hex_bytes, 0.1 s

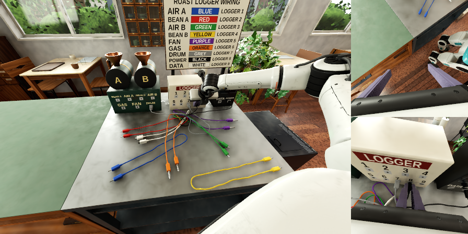R 124 411 607, -6 78 62, 99 0 10, 12. L -468 282 -51, 10 97 24, 93 0 -36, 128. Base. Head -29 40. Camera 1303, 0 64 76, 100 0 0

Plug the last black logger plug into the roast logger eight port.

800800800800800800D25800800800800800800000800800800800800
